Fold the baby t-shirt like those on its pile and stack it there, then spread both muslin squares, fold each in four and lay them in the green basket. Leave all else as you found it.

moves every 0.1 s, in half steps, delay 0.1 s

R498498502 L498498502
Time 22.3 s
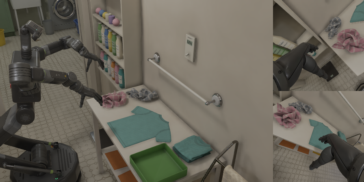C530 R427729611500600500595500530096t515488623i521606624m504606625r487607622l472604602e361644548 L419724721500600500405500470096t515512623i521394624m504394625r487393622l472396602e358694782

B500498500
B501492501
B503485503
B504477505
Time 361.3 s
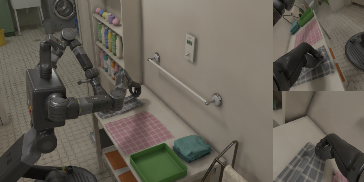C530 R490759685499600502577500564000t515543623i522556626m504553625r488549622l472551609e467709589 L433759651500600500444500583000t511448619i520455623m504441628r487452622l473450609e380659713

R498498498
R499496496
hold
R501496496
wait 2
R510478484e511482488 L511478478
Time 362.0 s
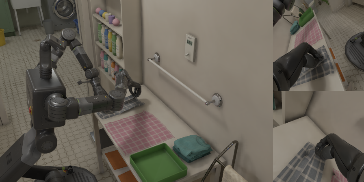C530 R490759685499600502577500564000t515543623i522556626m504553625r488549622l472551609e467709588 L433759651500600500444500583000t511448619i520455623m504441628r487452622l473450609e380659713

R519458467e522472472 L523458458
R529444449t501512496m500496498e530470455 L533444441
R533446441t501511496m500497498e531468447 L534446436
R535448438e530466443 L536448436
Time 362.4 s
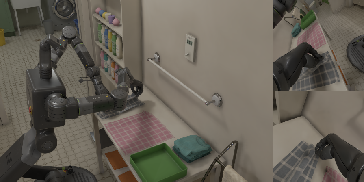C530 R495751678499600502577499564000t515543623i522556626m504553625r488549622l472551609e471705583 L438751643500600500444500583000t511448619i520455623m504441628r487452622l473450609e384653708

R533454437l501499500e526474442 L533454437
R527464446e519484449 L527466448
R521476459 L521478459
R510492480 L511492478
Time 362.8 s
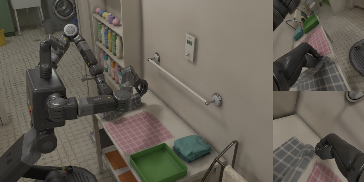C530 R502742666499600502577499564000t515543623i522556626m504554625r488549622l473550609e477699569 L445742631500600501444499583000t511448619i520455623m504441628r487452622l473450609e392646697

R500506498 L501504496e508500491
R491516514 L489516514e499506506
R482524527 L482524527e492512517
R477530534 L476532536
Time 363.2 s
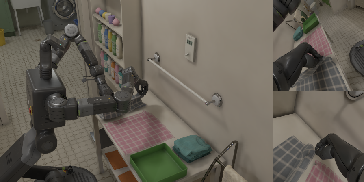C530 R502745667499600502577500564000t515543623i522556626m504554625r488549622l473550609e477700570 L445744632500600500444500583000t511448619i520455623m504441628r487452622l473450609e393646696

R473536539 L475538540
R475540540 L473540541
R475540540 L473540539
R476538538 L476540538
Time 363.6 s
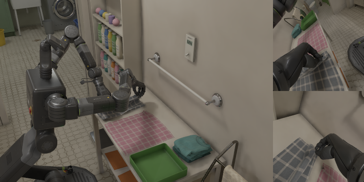C530 R497753675499600502577500564000t515543623i522556626m504554625r488549622l473550609e474704578 L440753640500600500444500583000t511448619i520455623m504441628r487452622l473450609e390650702

R474538537 L476540536e481544541
R477534534 L477536534e474552548
R479530530 L479530530e473548541
R488516518 L486518518
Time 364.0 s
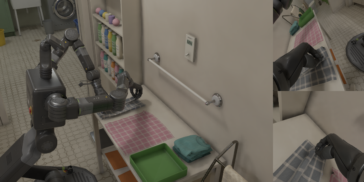C530 R491761684499600502577500564000t515543623i522556626m504554625r488549622l473550609e468709587 L435762649500600500444500583000t511448619i520455623m504441628r487452622l473450609e385660711

L495506505
R501498496
R499498496502500500500
hold
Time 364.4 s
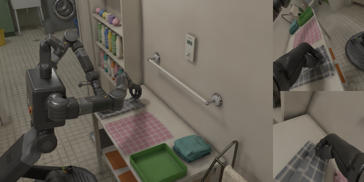C530 R491762685499600502577500564000t515543623i522556626m504554625r488549622l473550609e467709588 L434763650500600500444500583000t511448619i520455623m504441628r487452622l473450609e384661712

hold
hold
R494504509 L492506507
R488512518 L487512516
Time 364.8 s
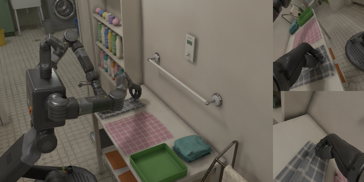C530 R491763685499600502577499564000t515543623i522556626m504554625r488549622l473550609e466709589 L434763650500600500444500583000t511448619i520455623m504441628r487452622l473450609e383662713

R486512520 L486512518
R489506512i499491497 L489508512i500509495
R495500503t501503498i499497498m500502499r499506501l498506501 L495504505t506494497i500501499m500508495r500495500l498495501
Rt500490501i499507500m500511501r499513501l497514501 L498500500t505514503i501487502m500496497r500488500l498485501
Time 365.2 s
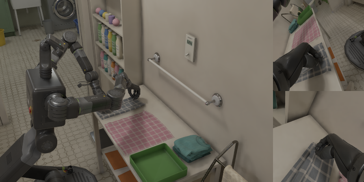C530 R488765689499600502576499564000t515543623i522556626m504554625r488549622l473551609e464710592 L432765654500600500444500583000t510448619i519455623m504441628r487452622l473450609e381664715

R500498498t500481501i499514499m500515500r500517500l499518500 Lt503527505i501480503m501489499r499479500l499477500
Rt500481501i500515500r501517499 Lt503531506i501476503m501489498r501485500l501483499
Ri500509500m500508500l501508499 Lt505524504i501484502r501492499l501492499
Rt500495500l501506499 Lt502509501i501492500r501495499l501497499
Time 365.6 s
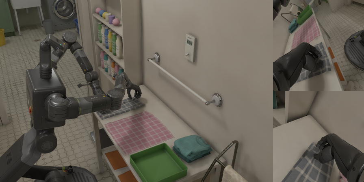C530 R489765689499600502577499564029t515525624i521570625m504568625r488569622l471569610e464711592 L432765654500600500444500583027t513474624i520433626m504430625r487432622l472428610e380665716

Rl501504500 Lt501501500m500499500r500496500
hold
hold
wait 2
R501500494498510500500
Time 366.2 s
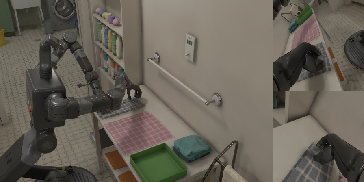C530 R489765689499600502577499564034t515522624i521571625m504571625r488572621l472574609e464711592 L432765654500600500444500583034t515478624i521428625m504428625r488428622l472426609e380665716

R504504493498518500500
R503506495498520500500
R503506495498516500500
R501502496498510498500
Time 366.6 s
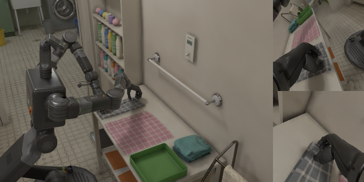C530 R489766688499600501583500556034t515522624i521571625m504571625r488572621l472574609e462711594 L432765654500600500444500583034t515478624i521428625m504428625r488428622l472426609e380665716

hold
hold
Rt500503500i500498500m500497500r500498500l500497500
Rt500505500i500496500m500495500r500495500l500495500
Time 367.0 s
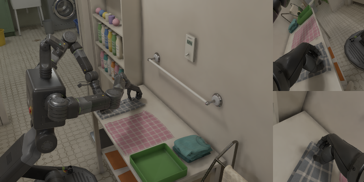C530 R490767688500600500585500553034t515522624i521571625m504571625r488572621l472574609e462711595 L432765654500600500444500583034t515478624i521428625m504428625r488428622l472426609e380665716

Ri500496500m500495500
Rt500504500i500496500m500495500r500495500l500495500
Rt500503500i500496500m500495500r500495500l500495500
Rt500503500i500496500m500495500r500495500l500494500
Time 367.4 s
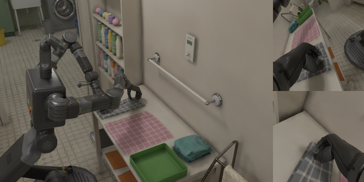C530 R490767688500600500585500553024t515527624i521567625m504565625r488567621l472568609e462711595 L432765654500600500444500583034t515478624i521428625m504428625r488428622l472426609e380665716

Rt500503500i500496500m500495500r500495500l501494500
Rt500504500i500496500m500495500r500495500l501494500
Ri500496500m500495500r500495500l500494500
Rt500504500i500495500m500495500r500495500l500494500
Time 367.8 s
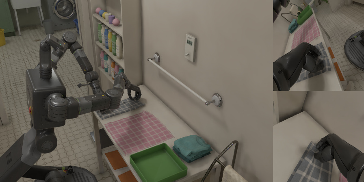C530 R490767688500600500585500553015t515531624i521562625m504559625r488560622l473561610e462711595 L432765654500600500444500583034t515478624i521428625m504428625r488428622l472426609e380665716

Rt500504500i500495500m500495500r500495500l500494500
Rt500504500i500495500m500495500r500495500l500494500
Rt500504500i500495500m500494500r500495500l500494500
Rt500504500i500495500m500494500r500495500
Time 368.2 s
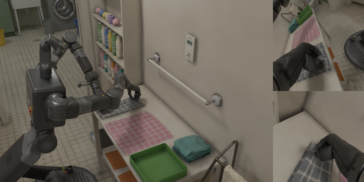C530 R490767688500600500585500553004t515535624i521556625m504553626r488554622l472553610e462711595 L432765654500600500444500583034t515478624i521428625m504428625r488428622l472426609e380665716

Rt500504500i500494499r500495500
Rt500505500i500494499
Rt500506500i500494499
Ri500496498
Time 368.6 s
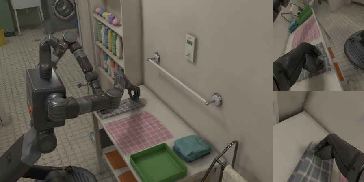C530 R490767688500600500585500553000t515537625i521552626m504548626r488548622l472549610e462711595 L432765654500600500444500583034t515478624i521428625m504428625r488428622l472426609e380665716

Rt501515495i499491497m501496498
Rt502527488i498485494m501493496
Rt504534482i497480491m501490494
Rt504530484m501492495
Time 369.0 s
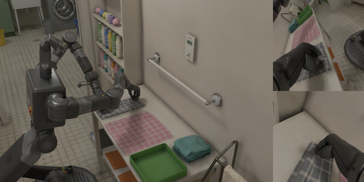C530 R490767688500600500585500553000t515542624i523553626m504546625r488547622l472549610e462711595 L432765654500600500444500583034t515478624i521428625m504428625r488428622l472426609e380665716

Rt504525487
hold
hold
R496484501e499486506
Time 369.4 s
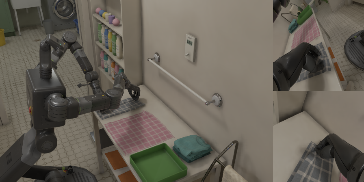C530 R490767688500600500585500553000t515547622i522550626m505546625r488547622l472549610e462711595 L432765654500600500444500583034t515478624i521428625m504428625r488428622l472426609e380665716

R492472507
R489466514
R488472518
R485480523
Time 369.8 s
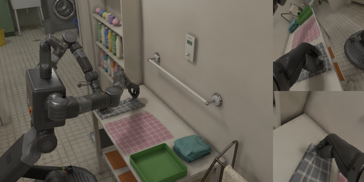C530 R488763690500600500585500553000t515547623i522550626m505546625r488547622l472549610e461708597 L432765654500600500444500583034t515478624i521428625m504428625r488428622l472426609e380665716

R482486527
R488492518
R495494505
hold
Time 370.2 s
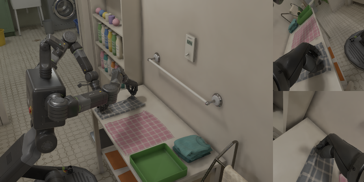C530 R485760695500600500585500553000t515547623i522550626m505546625r488547622l472549610e457707602 L432765654500600500444500583034t515478624i521428625m504428625r488428622l472426609e380665716

hold
hold
hold
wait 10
R498498500500498500500
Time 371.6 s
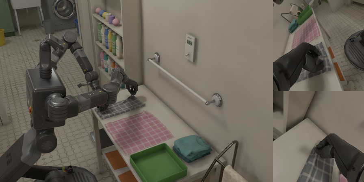C530 R486760695500600500585500553000t515547623i522550626m505546625r488547622l472549610e457706602 L432765654500600500444500583034t515478624i521428625m504428625r488428622l472426609e380665716

R492502511500494500500
R487508524500488500500
R484516527500484500500
R487520522500484500500
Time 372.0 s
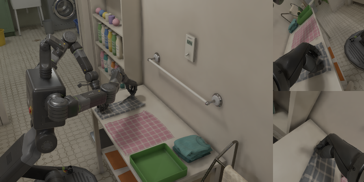C530 R484762699500600500581500559000t515547623i522550626m505546625r488547622l472549610e453707605 L432765654500600500444500583034t515478624i521428625m504428625r488428622l472426609e380665716

R491518512502488500500
R495512505502492500500
R496504501
hold
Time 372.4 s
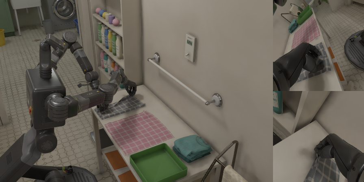C530 R482766701500600500577500564000t515547623i522550626m505546625r488547622l472549610e451709607 L432765654500600500444500583034t515478624i521428625m504428625r488428622l472426609e380664715

R498498498
hold
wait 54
R500502500 L498492498
R502506502t504524487 L496486499
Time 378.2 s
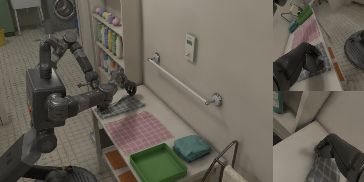C530 R482766701500600500577500564000t515547623i522550626m505546625r488547622l472549610e450709607 L432765654500600500444500583034t515478624i521428625m504428625r488428622l472426609e380664716

R501508504t503515492i498489495m500498497r499504500l499504500 L495480505
R502504502t501498499i499502499m499508500r499510501l499509500e485494513 L492478511e459518522
R500500502t500485502i499510500m499512501r500513500l500514500e490492510 L485480525e438534532
Rt500484503m500509501r501508499 L478484538e423550537
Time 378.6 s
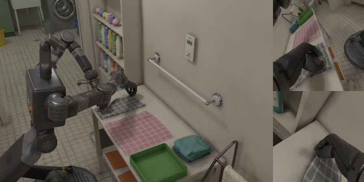C530 R483768703500600500577500564000t515547621i523553626m504550624r487554622l471555610e448709609 L431761656500600500444500583034t515478624i521428625m504428625r488428622l472426609e372667720

Ri500508501m500510501r500507499 L475486552e406562538
Ri499504500r500504500l501503500 L473484560e402564531
Rt500498500 L472484566e404562521
Rm500501500 L474478568e406556509
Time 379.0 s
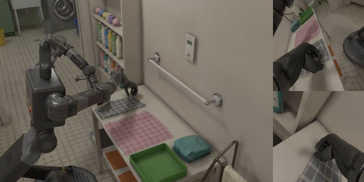C530 R483768703500600500577500564015t515532625i522562626m504562626r487562621l473564610e447708609 L425759667500600500444500583034t515478624i521428625m504428625r488428622l472426609e352680726

R501492496 L472478568e418552501
R501484496 L474478564e431536498
R501474494 L476480558
R502466490500498500500 L479482551
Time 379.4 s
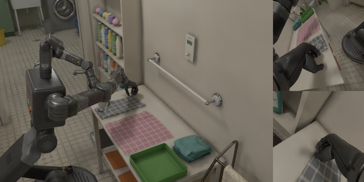C530 R483766703500600500577500564016t515532624i521562626m504562626r488563621l473565610e448708609 L421755680501600500444500583034t515478624i521428625m504428625r488428622l472426609e339687726

R503456478500494500500 L483484541
R499452465500488500500 L487486532
R498460449500486500500 L492490519
R493472443500486500500 L496494509
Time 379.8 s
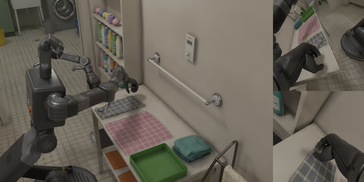C530 R484758698500600500573500568016t515531624i521562626m504562626r488563621l473565610e459704600 L417752690500600500444500583034t515478624i521428625m504428625r488428622l472426609e331689725

R494484458e535490458
L498498500
hold
hold
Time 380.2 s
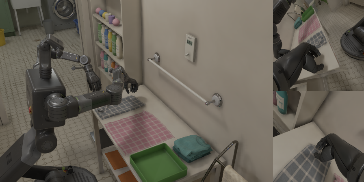C530 R483755692500600501570499572016t515531624i521562626m504562626r488563621l473565610e464703594 L417752691500600500444500583034t515478624i521428625m504428625r488428622l472426609e331689725

hold
hold
L499496496
L501494496
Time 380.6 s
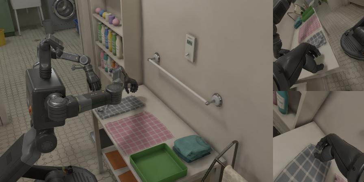C530 R483755692500600500570500572016t515531624i521562626m504562626r488563621l473565610e464703594 L416752691500600500444500583034t515478624i521428625m504428625r488428622l472426609e331689725

R498498498500498500500 L501496496
hold
hold
hold
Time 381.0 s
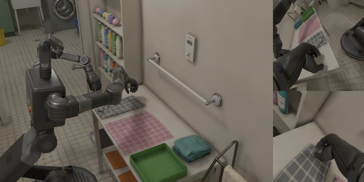C530 R483755692500600500569500572016t515531624i521562626m504562626r488563621l473565610e464703594 L417752691500600500444500583034t515478624i521428625m504428625r488428622l472426609e331689725

Rt504501500i500505501m500501500
Rt527513497i501526501m500512504r500506502l499501500
Rt545531484i504556491m499544504r498527504l497508500
Rt544547469i504562480m500571490r496558494l491528496
Rt519553458i504550473m501566479r496566479l487546485
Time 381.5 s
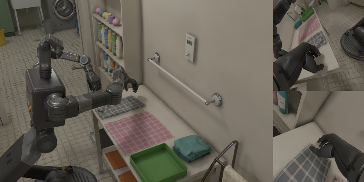C530 R483755692500600500569500572033t553552616i523605623m503594631r486582626l471570610e464703594 L417752691500600500444500583034t515478624i521428625m504428625r488428622l472426609e331689725

Rt496543463m501543475r497548475l490542480
Rt492523479i501510490m500518485r499521485l496525484
Rt496507494i499499500m500505495r500505495
Rt500492506i493477518m499479513r501491507l500501499
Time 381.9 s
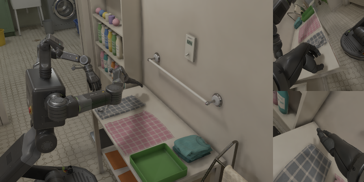C530 R483755692500600500569500572030t561601575i526641600m504650606r483641602l459619590e464703594 L417752691500600500444500583034t515478624i521428625m504428625r488428622l472426609e331689725

Rt493478513i490446528m499431518r502454519l503478513
Rt481465512i492426522m501403485r505414499l511439509
Rt469458501i498433506m503424457r506416461l516426478
Rt471467493m502466458r505452451l513449457
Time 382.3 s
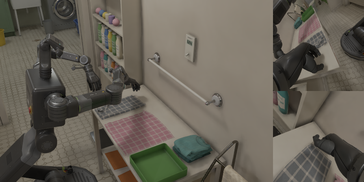C530 R483755692500600500569500572000t547574589i516576629m505560610r486567614l467572604e464703594 L417752691500600500444500583034t515478624i521428625m504428625r488428622l472426609e331689725

Rt481478493i501485497m501493480l508483464
Ri500496499m500498493l503499485
Rm500500495r500500494l501500496
R482498486504504503500t499499498r500500495
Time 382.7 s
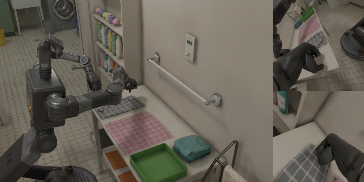C530 R483755692500600500569500572000t523545582i517549625m506543577r490540571l477539561e464703594 L417752691500600500444500583034t515478624i521428625m504428625r488428622l472426609e331689725

R452498467507508506500t499499499
R432500455509510508500
R428502452510512510500t499500500
R433504458508510510500e517510469
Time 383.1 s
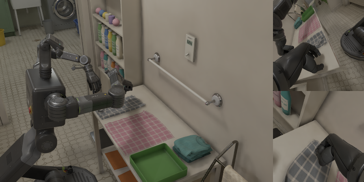C530 R473755686496600505573499568000t522544581i517548625m506544575r490540566l478539560e468705588 L417752691500600500444500583034t515478624i521428625m504428625r488428622l472426609e331689725

R438504463
R443506468
R449508471
R454508474
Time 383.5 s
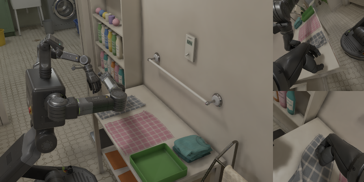C530 R460757679493599508575500566000t521544580i517548625m506544575r490540566l478539560e471707582 L417752691500600500444500583034t515478624i521428625m504428625r488428622l472426609e331689725

R460508477
R471508484
R486504491
hold
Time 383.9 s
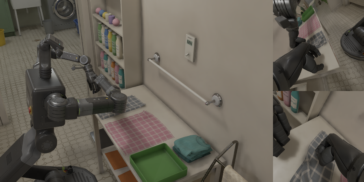C530 R453759675493599508575500566000t521544580i517548625m506544575r490540566l478539560e471709581 L417752691500600500444500583034t515478624i521428625m504428625r488428622l472426609e331689725

R498498498
hold
R498500498 L498496502
R495514495 L496492520
R492530490500498502500e500512498 L496490540
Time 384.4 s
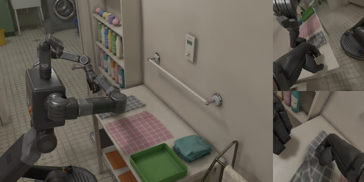C530 R453760675493599508575500566000t521544580i517548625m506544575r490540566l478539560e470710581 L416751692500600500444500583034t515478624i521428625m504428625r488428622l472426609e330689725

R488536489500496502500 L495488554
R486530489500496502500 L494488556
R478518489 L493488554
R470508486500496502500 L493490552
